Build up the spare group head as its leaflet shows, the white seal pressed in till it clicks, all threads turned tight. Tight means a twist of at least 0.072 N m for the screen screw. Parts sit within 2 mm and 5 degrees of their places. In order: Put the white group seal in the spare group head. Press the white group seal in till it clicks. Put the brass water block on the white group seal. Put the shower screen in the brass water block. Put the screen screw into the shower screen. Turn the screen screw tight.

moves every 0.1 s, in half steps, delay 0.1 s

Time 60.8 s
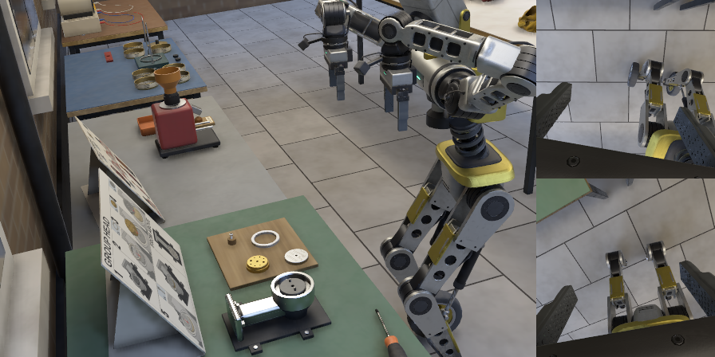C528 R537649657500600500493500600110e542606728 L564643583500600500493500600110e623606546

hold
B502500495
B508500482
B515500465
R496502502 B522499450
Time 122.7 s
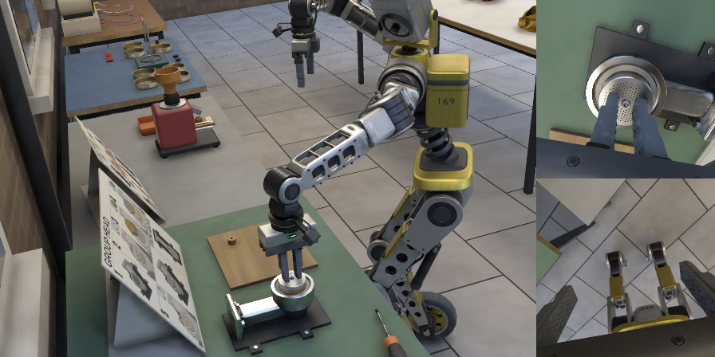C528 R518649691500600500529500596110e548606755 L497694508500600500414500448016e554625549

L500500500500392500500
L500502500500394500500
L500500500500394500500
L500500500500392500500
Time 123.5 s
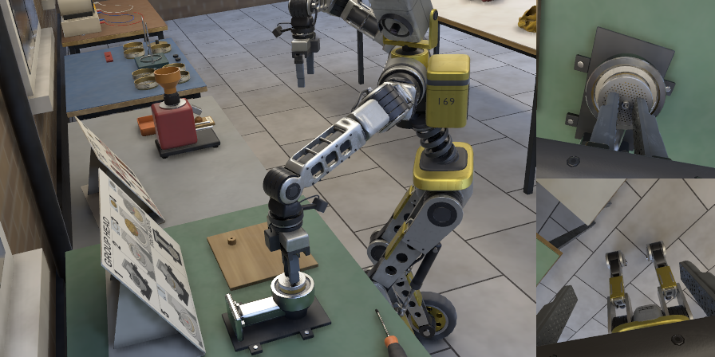C528 R518649691500600500529500596110e548606755 L497694508500600500553500415016e551621551

L499500498500392500500
L500500500500392500500
L500500500500394500500
L500500500500394500500
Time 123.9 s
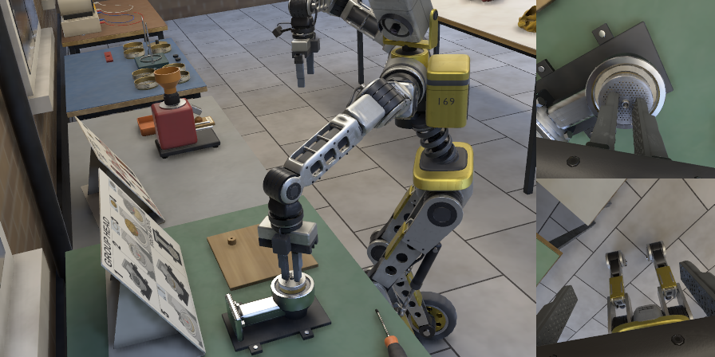C528 R518649691500600500529500596110e548606755 L496694508500600500598500478016e549618553

L500500500500392500500
L500500500500392500500
L500500500500394500500
L500500500500400500500
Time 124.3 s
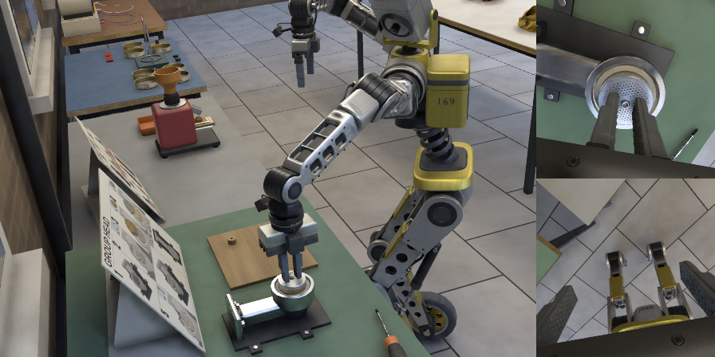C528 R518649691500600500529500596110e548606755 L496694508499600500584501554016e546616555

L500500500500436500500
hold
hold
hold
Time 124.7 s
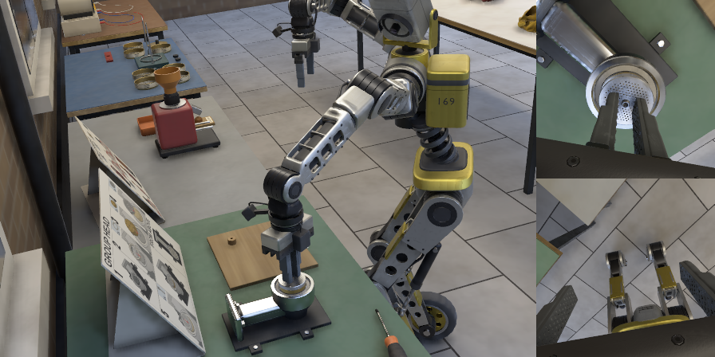C528 R518649691500600500529500596110e548606755 L496694508499600500565501576016e545615556

L500500500502500499484
hold
hold
hold
L501500502500524500500
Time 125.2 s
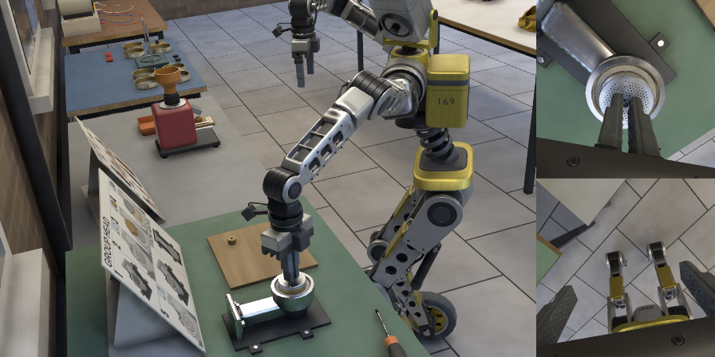C528 R518649691500600500529500596110e548606755 L496694508500600500565500576008e545615556

L501500502500566500500
L501500502500596500500
L500500500500606500500
L500500500500608500500
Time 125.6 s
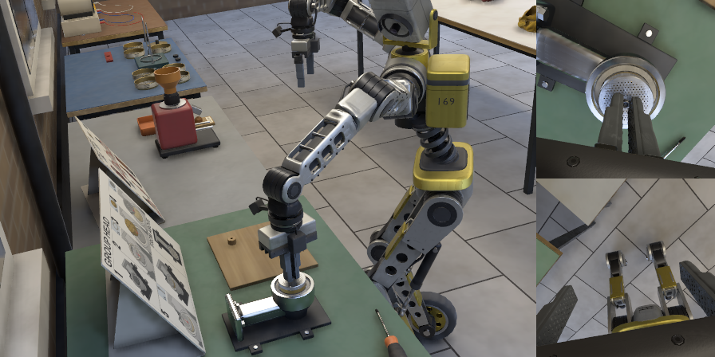C528 R518649691500600500529500596110e548606755 L496694508500600500590500543008e546616555

L500500500500608500500
L500500500500608500500
L500500500500606500500
L500500500500606500500
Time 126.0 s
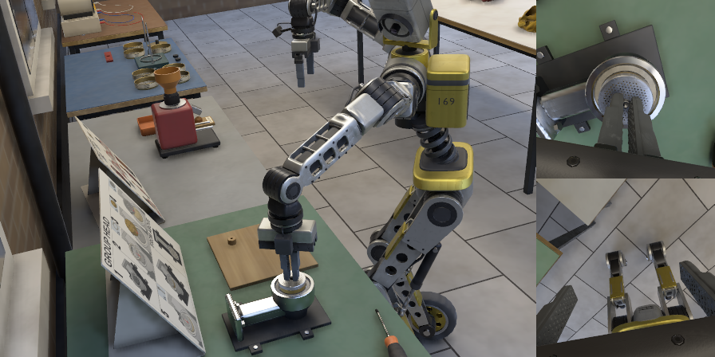C528 R518649691500600500529500596110e548606755 L496694508500600500590500457008e550619552

L500500500501608502500
L500500500501608502500
L500500500500606500500
L500500500500606500500
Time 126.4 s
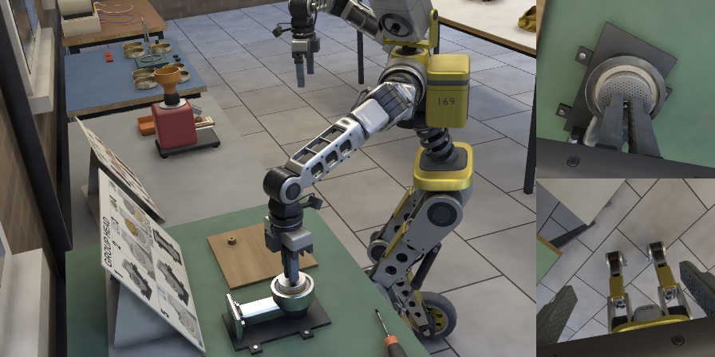C528 R518649691500600500529500596110e548606755 L496694508500600500532500405008e552622550

L500500500500608500500
L500500500500608500500
L500500500500606500500
L500500500500606500500
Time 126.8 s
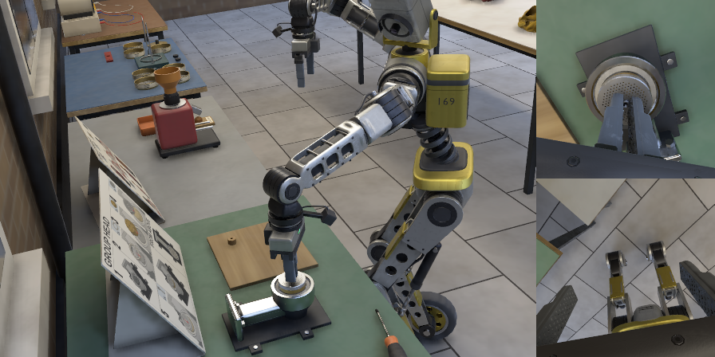C528 R518649691500600500529500596110e548606755 L496694508500600500464500407008e553624550

L500500500500608500500
L500500500500608500500
L500500500500608500500
L501500502500606500500
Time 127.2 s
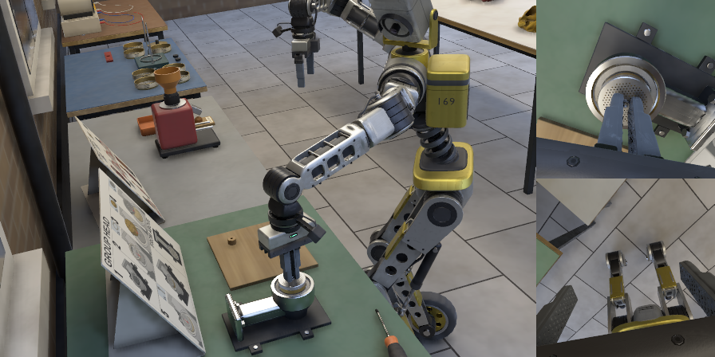C528 R518649691500600500529500596110e548606755 L496694508500600500405500469008e555626549

L501500502500606500500
L501500502500608500500
L500500500502608499500
L500500500502584499500
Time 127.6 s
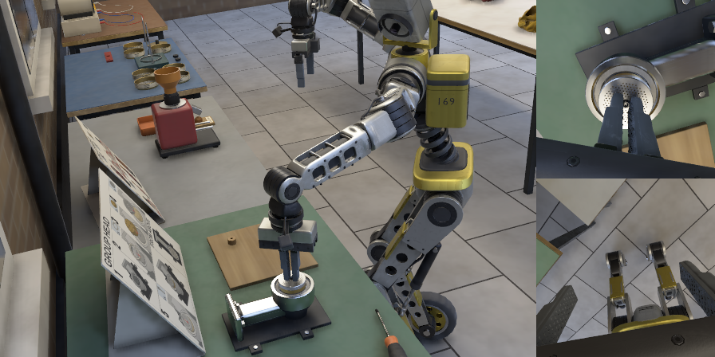C528 R518649691500600500529500596110e548606755 L496694508500600499411500546008e555628548

L500500500500542500500
hold
hold
L501500502500498500510
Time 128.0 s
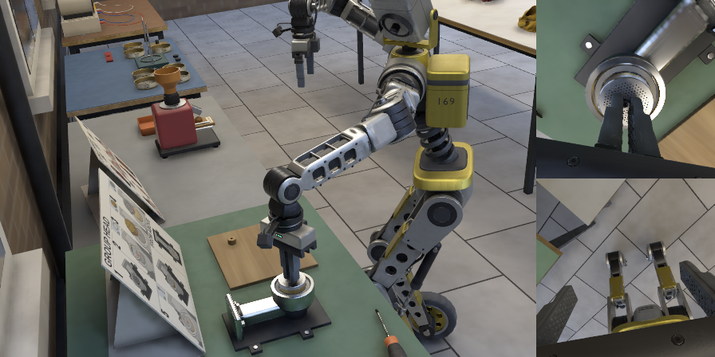C528 R518649691500600500529500596110e548606755 L496694508500600500428500569008e556628548

L501500502500500500509
L500500500500492500500
L499500498500456500500
L500500500500416500500
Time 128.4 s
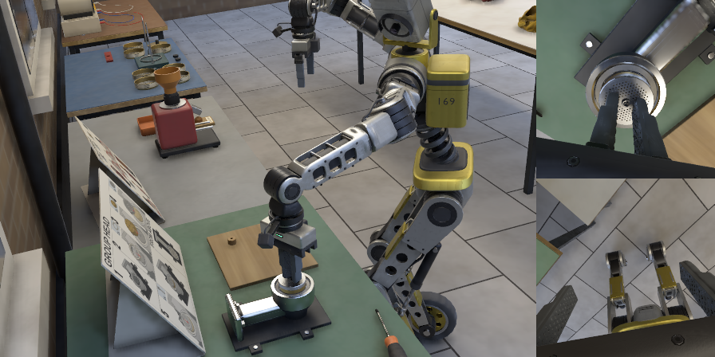C528 R518649691500600500529500596110e548606755 L497694508500600500424500564017e555628548

L500500500500396500500
L500500500500394500500
L500500500500394500500
L500500500500392500500
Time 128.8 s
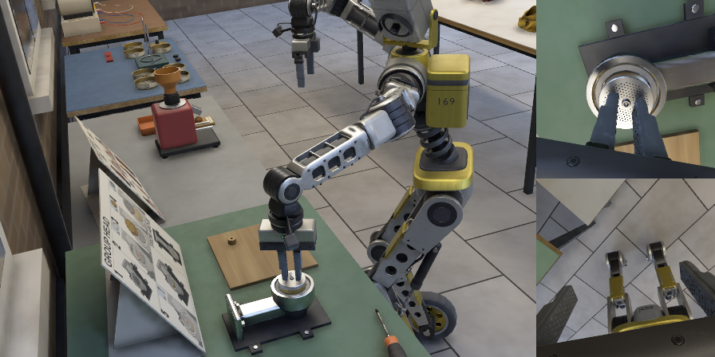C528 R518649691500600500529500596110e548606755 L497694508500600500400500495017e555626549

L498500501500392500500
L500500500500392500500
L500500500500392500500
L500500500500394500500
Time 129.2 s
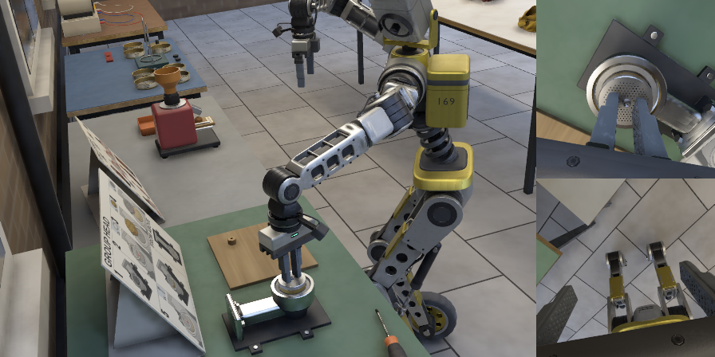C528 R518649691500600500529500596110e548606755 L496694508500600500434500425017e553624549

L500500500500394500500
L500500500500392500500
L500500500498392501500
L499498498498394501500
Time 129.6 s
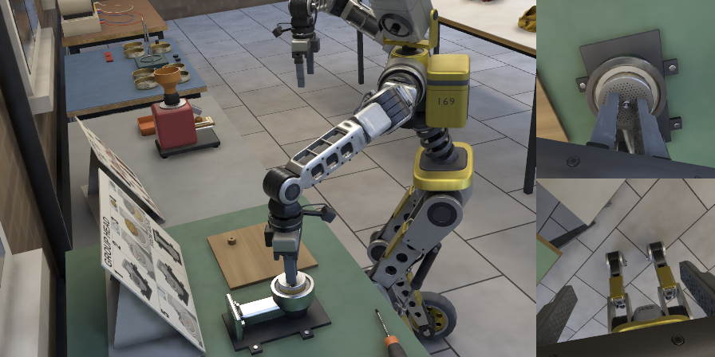C528 R518649691500600500529500596110e548606755 L496694508500600500507500400017e552622550

L500500500500394500500
L500500500500392500500
L500500500500392500500
L500500500500392500500
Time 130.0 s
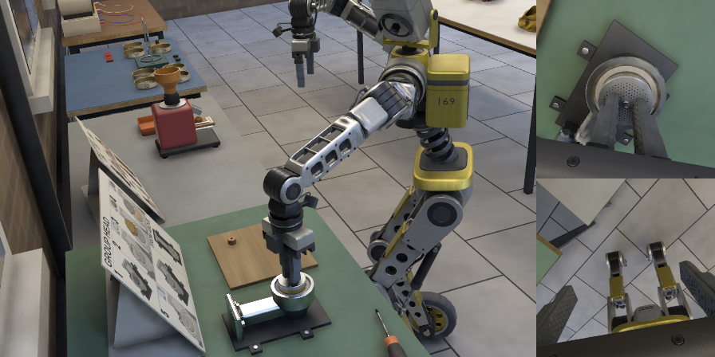C528 R518649691500600500529500596110e548606755 L496694508500600500576500435017e550619552

L500500500500394500500
L502500499500394500500
L502500499500392500500
L500500500500392500500
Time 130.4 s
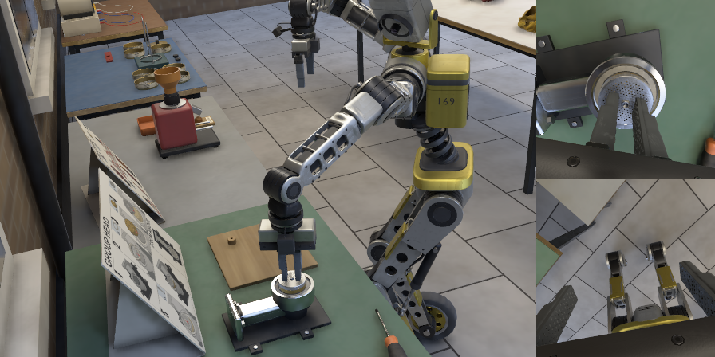C528 R518649691500600500529500596110e548606755 L496694508500600500600500508017e548617554

L500500500500394500500
L500500500500400500500
L500500500500436500500
hold
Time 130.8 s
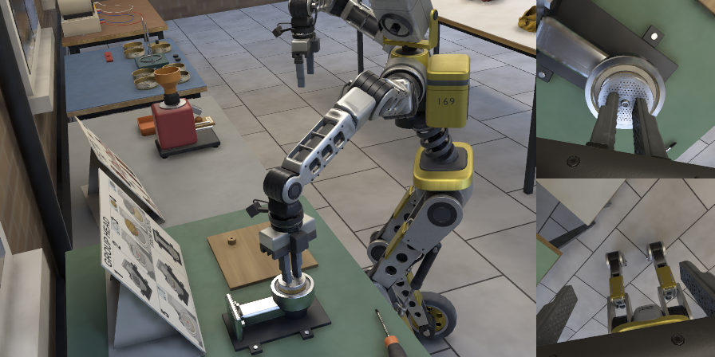C528 R518649691500600500529500596110e548606755 L496694508500600500573500569017e545615556

hold
hold
hold
L500500500500500500484
hold
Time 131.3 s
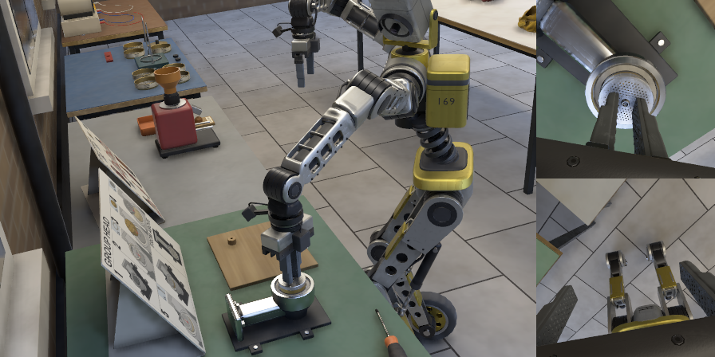C528 R518649691500600500529500596110e548606755 L496694508500600499566500576017e545615556

hold
hold
L501500502500508500500
L501500502500544500500
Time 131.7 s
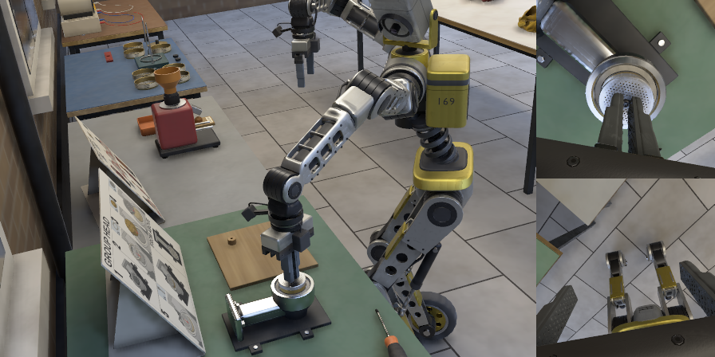C528 R518649691500600500529500596110e548606755 L496694508500600499566501575007e545615556

L501500502502584499500
L501500502502604499500
L501500502500606500500
L501500502500606500500
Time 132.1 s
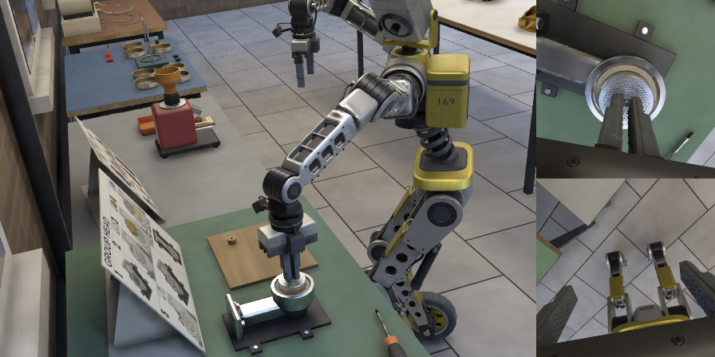C528 R518649691500600500529500596110e548606755 L496694508500600500597500524007e548617554

L501500502502608499500
L501500502502608499500
L501500502500608500500
L501500502500608500500
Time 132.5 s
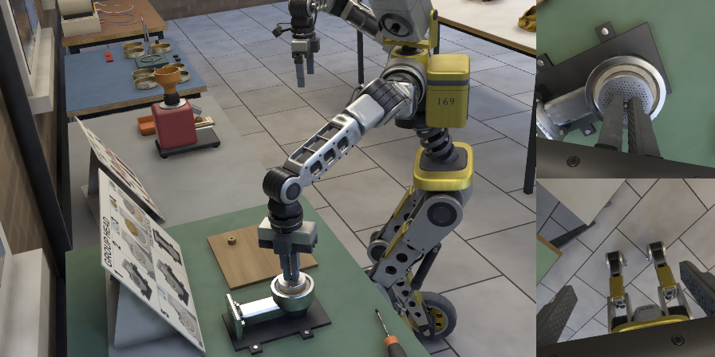C528 R518649691500600500529500596110e548606755 L496694508500600500586500448007e550620552

L501500502500608500500
L501500502502606499500
L501500502502606499500
L500500500500608500500
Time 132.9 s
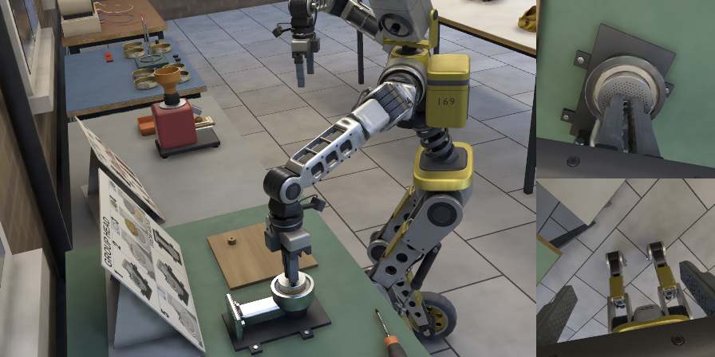C528 R518649691500600500529500596110e548606755 L496694508500600500524500403007e552622550

L500500500500608500500
L500500500500608500500
L498500501500608500500
L500500500500608500500
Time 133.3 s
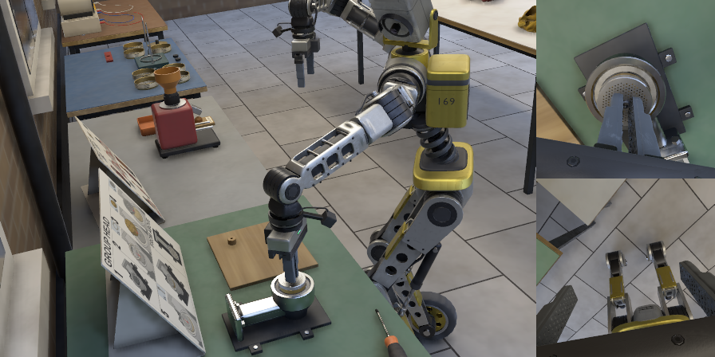C528 R518649691500600500529500596110e548606755 L496694508500600499456500410008e554624549

L501500502502608499500
L500500500502608499500
L500500503500608500500
L500500500500608500500
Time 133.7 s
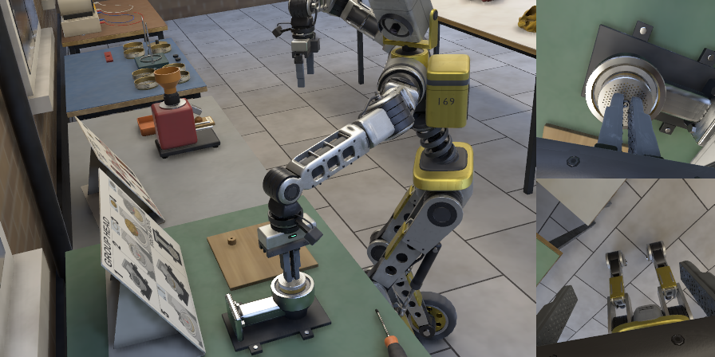C528 R518649691500600500529500596110e548606755 L496694508500600500402500478008e555626548

L500500500500608500500
L500500500500608500500
L500500500500600500500
L500500500500564500500
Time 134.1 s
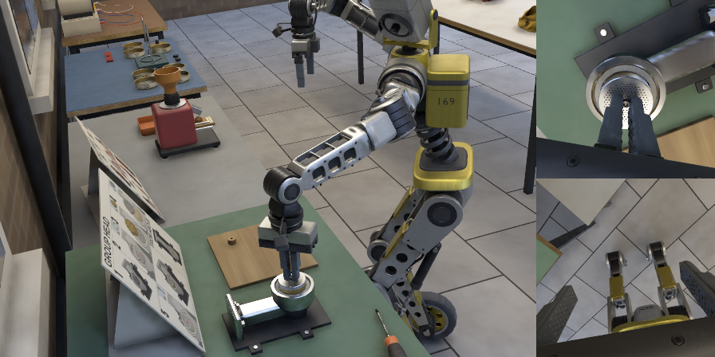C528 R518649691500600500529500596110e548606755 L496694508500600500416500554008e556628548

L500500500500524500500
hold
hold
L500500500500500500523
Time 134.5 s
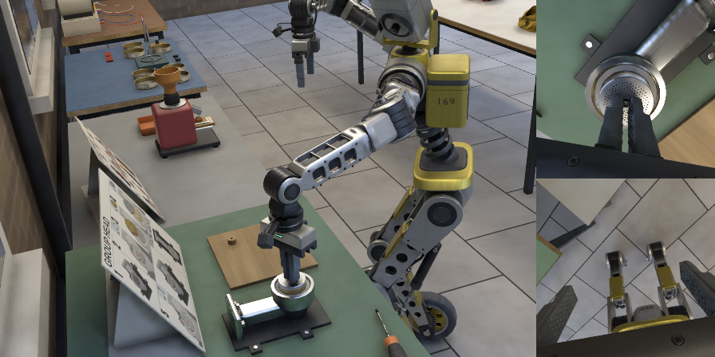C528 R518649691500600500529500596110e548606755 L496694508500600500427500569007e556628548

hold
hold
hold
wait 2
L500478500
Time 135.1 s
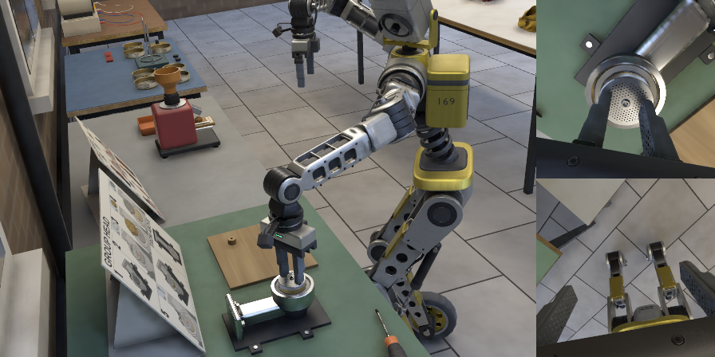C528 R518649691500600500529500596110e548606755 L496694508500600500427500569030e556628548

L500452500
L509430498
L516422494
L526416491
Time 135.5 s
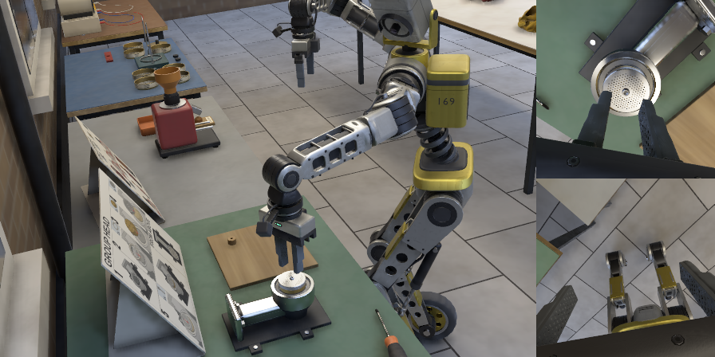C528 R518649691500600500529500596110e548606755 L498683508500600500427500569030e557623549

L533418490
L538424489
L536432490
L530446492
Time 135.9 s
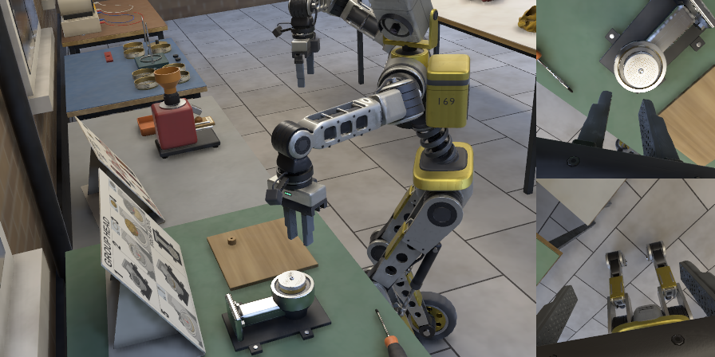C528 R518649691500600500529500596110e548606755 L505666505500600500427500569030e562616550

L522462494
L510480496
hold
L500500500
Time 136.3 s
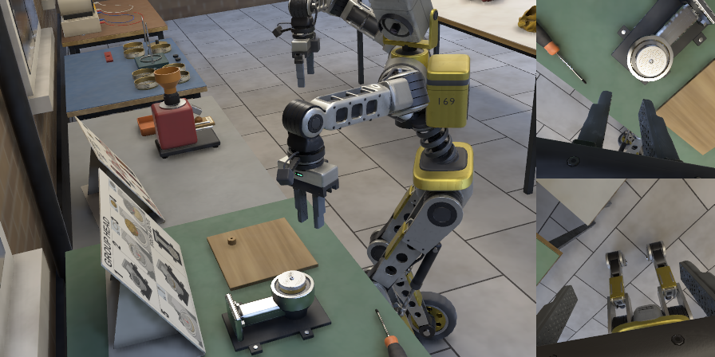C528 R518649691500600500529500596110e548606755 L509659504500600500427500569030e563614551

hold
hold
hold
hold
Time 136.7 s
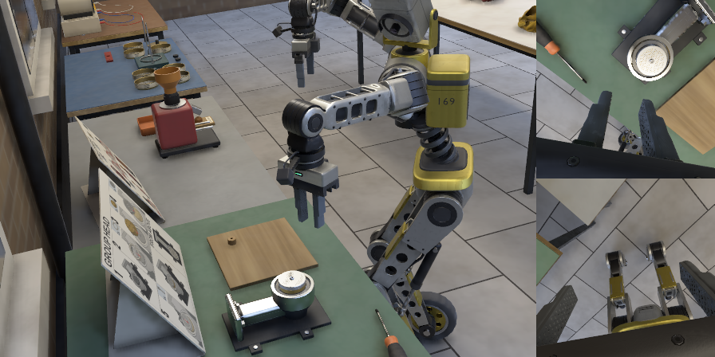C528 R518649691500600500529500596110e548606755 L509659504500600500427500569030e563614551

hold
hold
hold
hold
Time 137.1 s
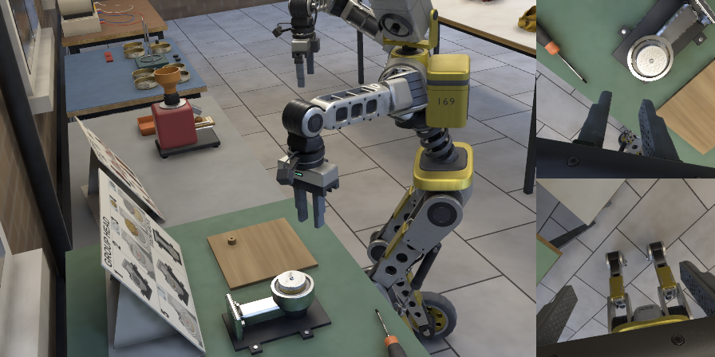C528 R518649691500600500529500596110e548606755 L509659504500600500427500569030e563614551

done
